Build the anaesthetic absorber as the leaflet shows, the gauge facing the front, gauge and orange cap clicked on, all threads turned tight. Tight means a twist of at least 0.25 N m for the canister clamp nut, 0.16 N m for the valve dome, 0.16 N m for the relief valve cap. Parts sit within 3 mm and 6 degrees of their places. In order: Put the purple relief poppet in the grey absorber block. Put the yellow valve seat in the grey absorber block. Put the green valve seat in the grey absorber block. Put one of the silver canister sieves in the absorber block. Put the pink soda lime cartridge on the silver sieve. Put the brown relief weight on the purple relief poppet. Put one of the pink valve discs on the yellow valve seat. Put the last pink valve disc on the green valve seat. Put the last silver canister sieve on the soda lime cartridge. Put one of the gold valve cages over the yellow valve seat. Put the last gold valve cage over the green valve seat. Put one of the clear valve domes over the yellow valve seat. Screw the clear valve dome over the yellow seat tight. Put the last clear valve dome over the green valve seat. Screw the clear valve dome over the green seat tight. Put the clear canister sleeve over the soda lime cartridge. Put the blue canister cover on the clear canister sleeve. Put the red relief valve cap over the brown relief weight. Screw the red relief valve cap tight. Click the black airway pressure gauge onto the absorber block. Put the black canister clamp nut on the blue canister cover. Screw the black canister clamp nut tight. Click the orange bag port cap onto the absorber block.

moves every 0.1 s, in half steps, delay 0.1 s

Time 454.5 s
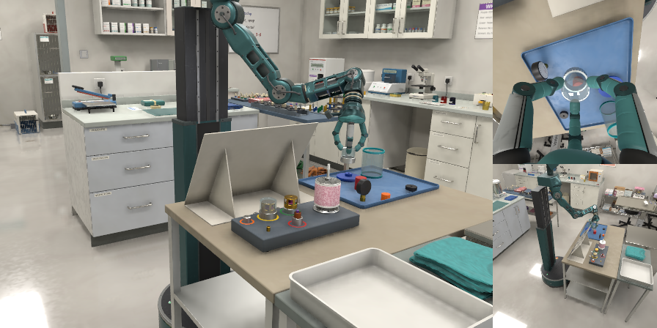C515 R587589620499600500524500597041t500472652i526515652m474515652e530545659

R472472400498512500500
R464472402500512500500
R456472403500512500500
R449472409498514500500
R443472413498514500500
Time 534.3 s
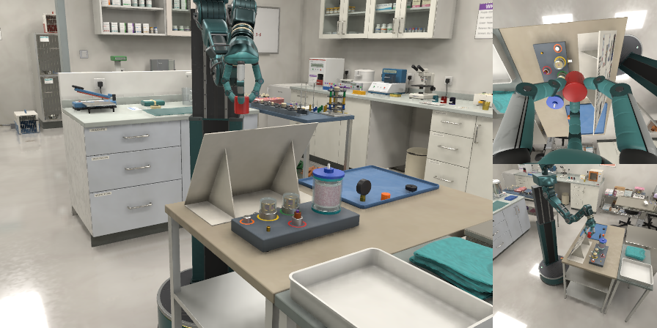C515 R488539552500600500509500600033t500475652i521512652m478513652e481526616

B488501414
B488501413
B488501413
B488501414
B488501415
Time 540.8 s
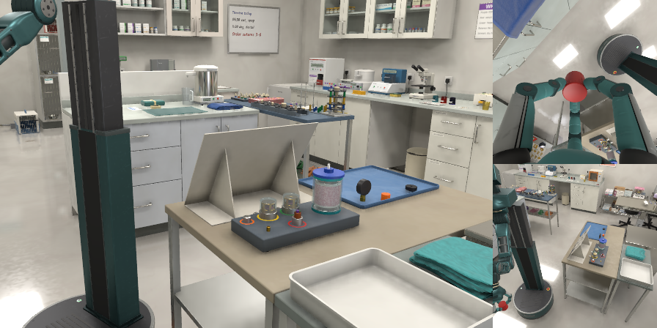C515 R277539495500600500561500580033t500475652i521512652m478513652e303526556

Ri483488490m516488491 B531502565
Ri483488491m516488492 B533502568
Ri483488491m516488492 B534503572
Ri483488491m516488492 B536503575
Ri483488491m516488492 B537503577
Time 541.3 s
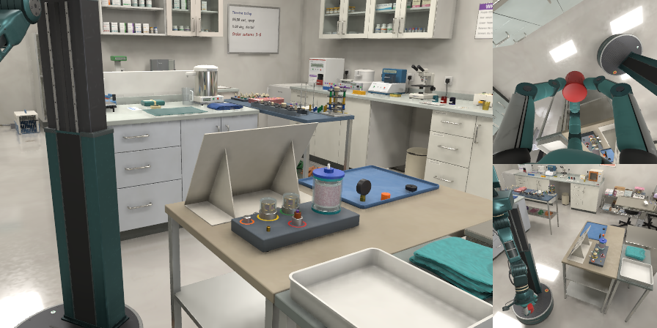C515 R303539471500600500541500591033t500475652i521512652m478513652e315526535

Ri483488491m516488492 B538503578
Ri483488491m516488492 B538503580
R504500500i483488491m516488492 B540503583
Ri483488491m516488492 B541504585
Ri483488491m516487492 B541504586
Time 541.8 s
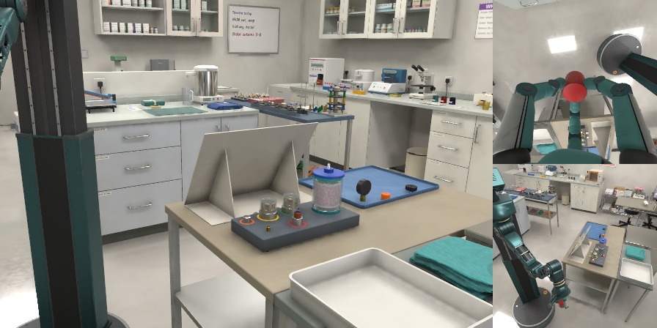C515 R349539448500600500509500600033t500475652i521512652m478513652e337526515

Ri483488491m516487492 B541504586
Ri483488491m516487491 B541504585
Rt500514494i483488491m516487491 B542504586
Ri483488491m516487491 B542504586
Ri483488491m516487491 B542504587
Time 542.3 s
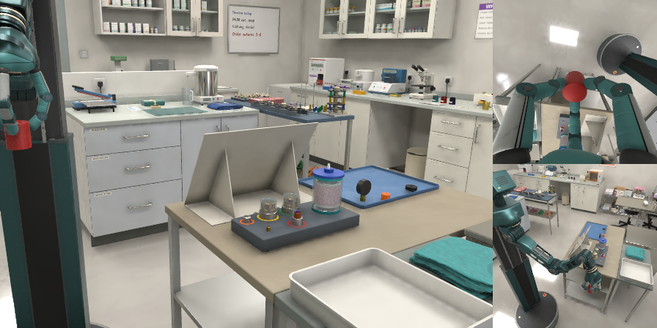C515 R399539442500600500476500597033t500475652i521512652m478513652e366526501

Ri483488491m516487491 B541504586
Ri483488491m516487491 B541504584
Ri483488491m516487491 B540504583
Ri483488491m516487491 B539504582
Ri483487491m516487491 B538504580
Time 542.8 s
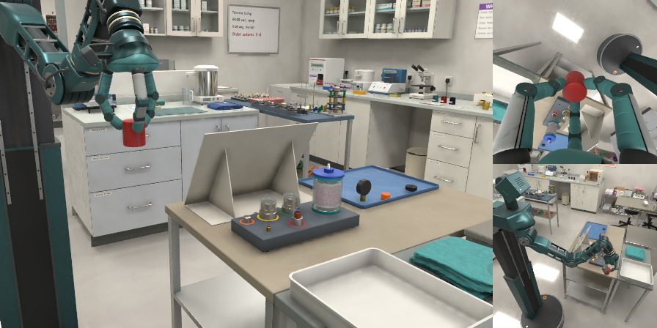C515 R448539452500600500447500585033t500475652i521512652m478513652e398526497

Ri483487491m516487491 B538504578
Ri483487491m516487491 B537504574
R500500500i483487491m516487491 B536503571
Ri483487491m516487491 B534503567
Ri483487491m516487491 B532503565
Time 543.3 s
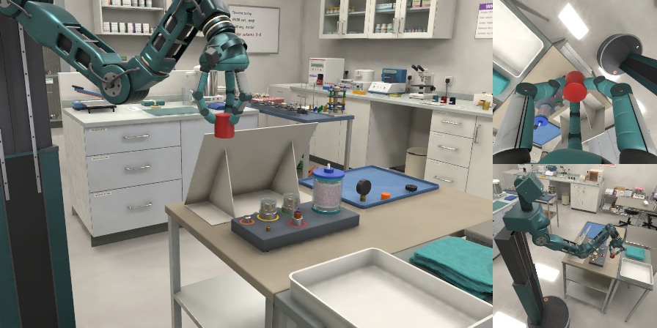C515 R487539474500600500424500565033t500475652i521512652m478513652e426526503

R498498502i483487491m516487491 B530503562
Ri483487491m516487491 B529503557
Ri483487491m516487491 B528502552
Ri483487491m516487491 B526502547
Ri483487491m516487491 B523502543
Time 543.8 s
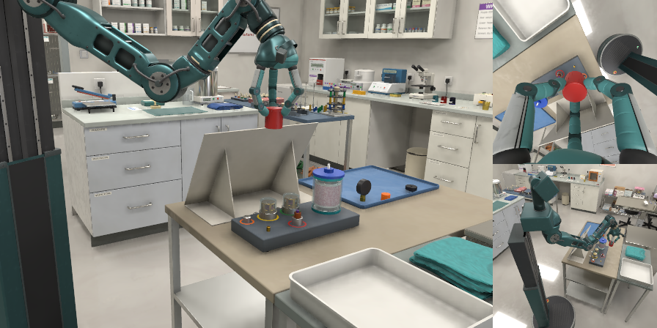C515 R513539500500600500411500545033t500475652i521512652m478513652e448526514

R498500498i483487491m516487491 B521502540
Ri483487491m516487491 B520501536
Ri483487491m516487491 B518501532
Ri484487491m516487491 B515501528
Ri484487491m516487491 B512501524
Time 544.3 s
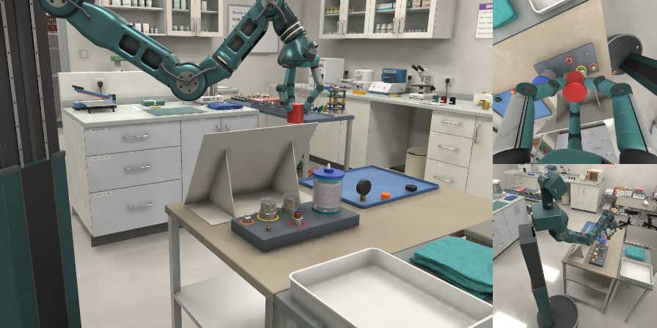C515 R527539520500600500405500531033t500475652i521512652m478513652e461526524

R498498498i484487491m516487491 B510501520
Ri484487491m516487491 B509501517
Ri484487491m516487491 B506501513
Ri484487491m516487491 B503501508
Ri484487491m516487491
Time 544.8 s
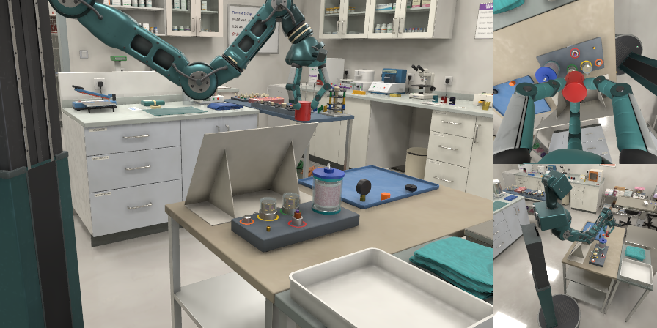C515 R532539528500600500403500525033t500475652i521512652m478513652e466526529

Ri484487491m516487491
Ri484487491m516487491
Ri484487491m516487491
Ri484487491m516487491
Ri484487491m516487491
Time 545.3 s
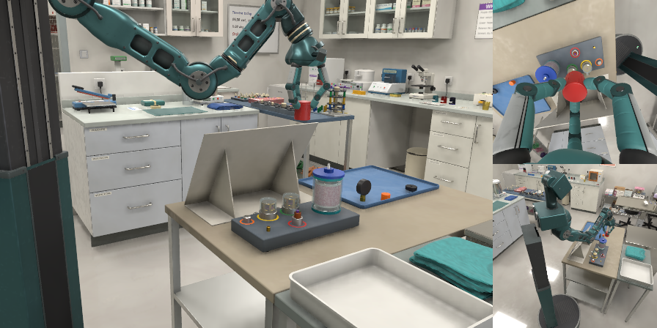C515 R532539528500600500403500524033t500475652i521512652m478513652e466526529

Ri484487491m516487491
Ri484487491m516487491
Ri484487491m516486491
Ri484487491m516486491
Ri484487491m516486491
R500508500i484487491m516486491
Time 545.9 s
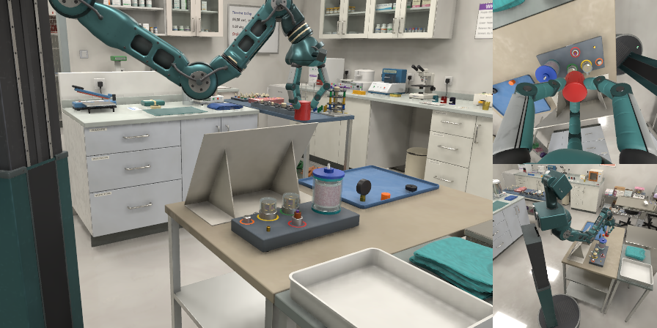C515 R532539529500600500403500524033t500475652i521512652m478513652e466526529

R500524498i484487491m516486491
R498546496i484487491m516486491
R498566494500502500500i484487491m516486491
R498584494i484487491m516486491
R498596496i484487491m516486491
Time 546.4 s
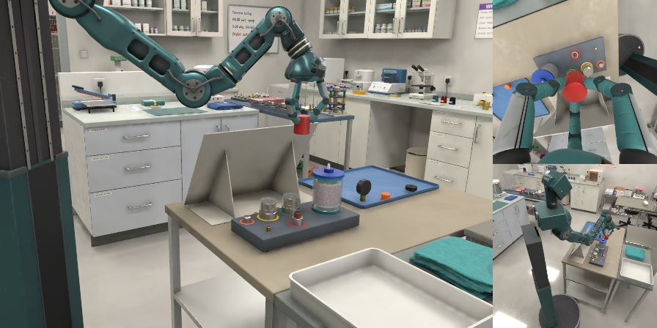C515 R532550528500600500403500525033t500475652i521512652m478513652e463531529

R498598498i484487491m516486491
R500586500i484487491m516486491
R500566500i484487491m516486491
R500550500i484487491m516486491
R500532500i484487491m516486491
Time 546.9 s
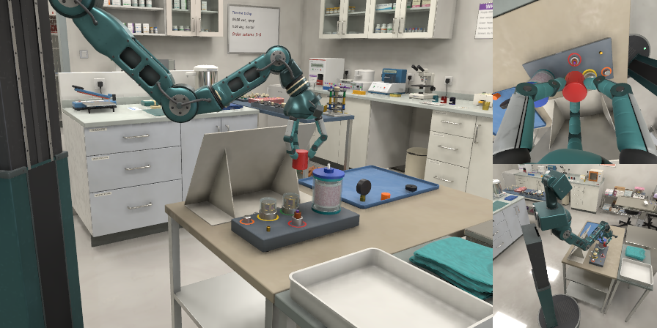C515 R531572527500600500403499525033t500475652i521512652m478513652e455540528

Ri484487491m516486491
Ri484487491m516486491
Ri484487491m516486491
R498500500i484487491m516486491
R498504500i484487491m516486491
R500514500i484487491m516486491e500516500
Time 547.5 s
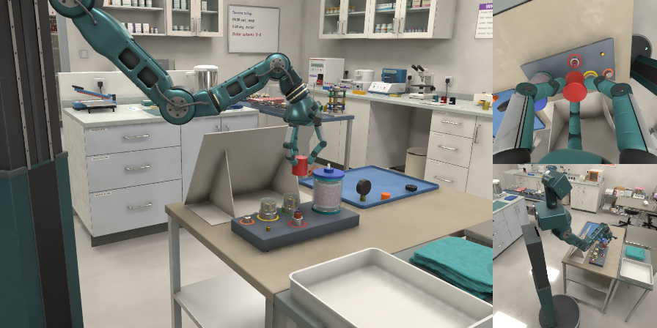C515 R531575527500600500403500525033t500475652i521512652m478513652e453541528

R500530500i484487491m516486491e502532500
R500546500i484487491m516486491e500544500
R500554500i484487491m516486491e498546500
R500552500i484487491m515486491e498546500
R500546500i484487492m515486492e500544500
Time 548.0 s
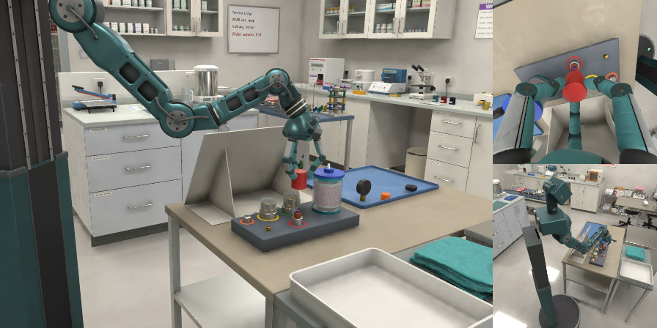C515 R531586527500600500403500525033t500475652i521512652m478513652e453550528

R500540500i484487492m515486492e500542500
R500540500i484487492m516486492e500542500
R500540498i484487491m515486491e500542500
R500534498i484487491m516486491e502540500
R500520500i484487491m516486491e504530500
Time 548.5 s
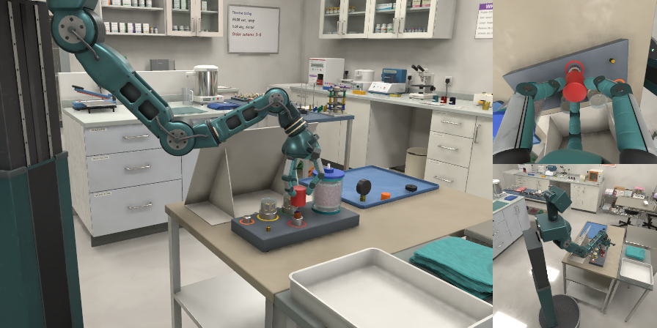C515 R531597527500600500403500525033t500475652i521512652m478513652e453561528

Ri484487491m515486491
Ri484487491m515486491
Ri484487491m515486491
Ri484487491m515486491
Ri484487491m515486491
R500504500i484487491m515486492
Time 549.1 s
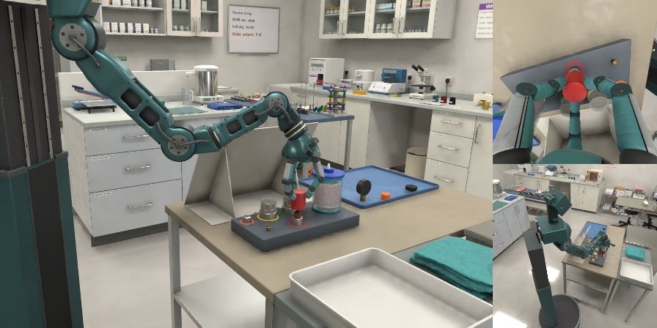C515 R531599527500600500403500525033t500475652i521512652m478513652e453565528

R500510500i484487491m515486492
R500518500i484487491m515486492
R500526500i484487491m515486491
R500528500i484487491m515486491
R500526500i484487491m515486491
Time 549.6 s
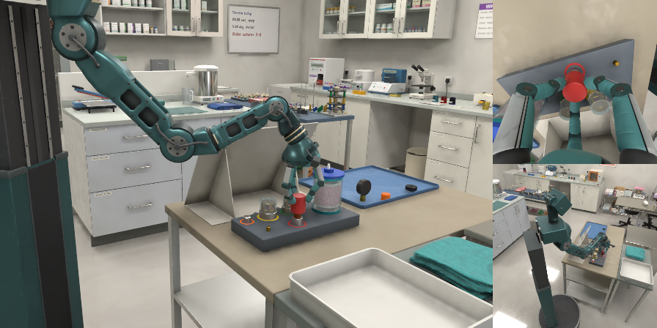C515 R532602527500600500403500525033t500475652i521512652m478513652e452566528

R500518500i484487492m515486492
R500512500i484487491m515486492
Ri484487491m515486492
R500502500i484487491m515486491
Ri484487491m515486491
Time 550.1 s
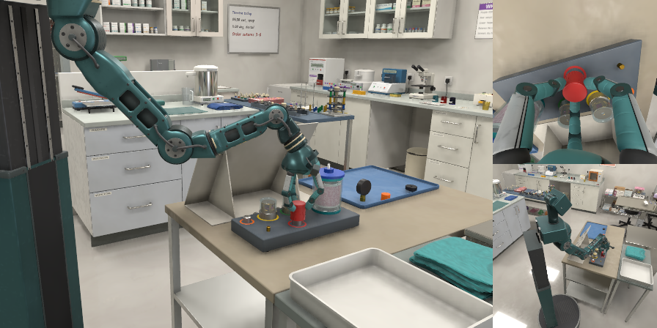C515 R532607527500600500403500525033t500475652i521512652m478513652e451567528

Ri484487491m515486491
Ri484486492m515486492
R500506500t500512495i487488493m513488493
R500514500t500511496i488489494m511489494
R498516500500524500500t500510496i490490495m510489495
R498510500500564500500t500509496i490490495m509490495
R500504500500594500500i491491495m509490495
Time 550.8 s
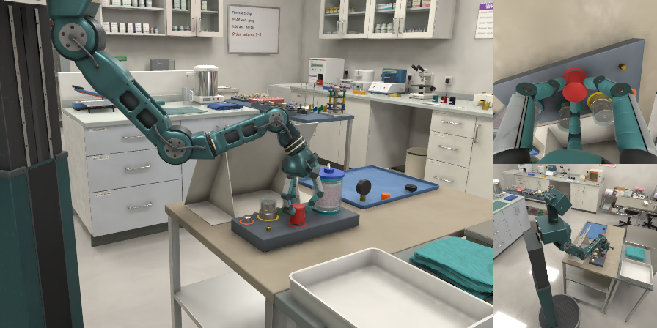C515 R531609528500600500405500531033t500475652i522512652m478513652e451567528

R500504500500604500500t500508497i492491496m509491496
R500502500500606502500i492491496m508491496
R500502500498606502500i492491496m508491496
R502502500498600502500i492492496m508491496
R500502500498590500500t500509497i492492496m508491496
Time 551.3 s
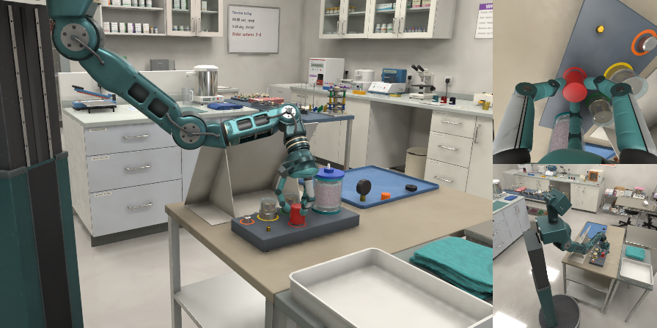C515 R531609528500600501466499594034t500475652i522513652m478513652e461557534

R500502500500580500500t500507497i494493497m506493497
R502502500500552500500t500503499i498497499m502497499
R502502498500516500500t500499500i501500500m499500500
R500502500500472500500
R500502500500436500500t500498500i501501500m498501500
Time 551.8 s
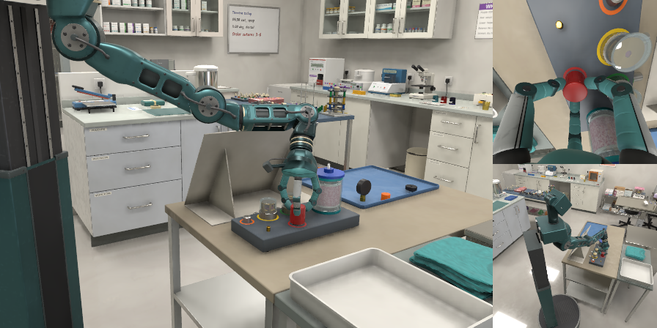C515 R532609528500600500521500598035t500474652i523513652m477513652e471542535

R500502500500416500500t500498500i501501500m498501500
R500502500500400500500t500498500i502501500m498501500
R500500498500390500500t500498500
R498500498500386500500i502501500
R500500498500388498500
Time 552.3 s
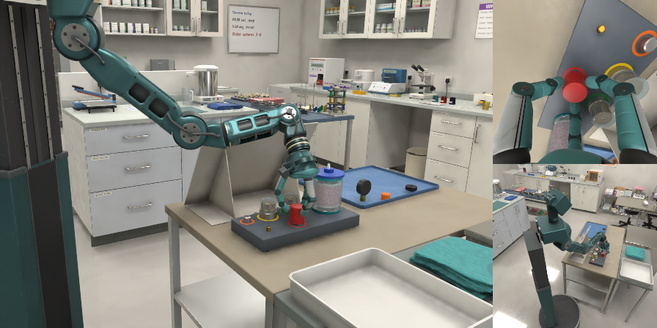C515 R532610528499600500447499585041t500471652i525514652m475515652e458560533

R500500498500388498500t500499500m499501500
R500500498500402498500t500503500i497498500m503498500
R500500498500442500500t500509500i492495500m506497500
R500500498500494500500t500501500i499499500m501499500
R500500500500552500500t500503499i495497498m505497498
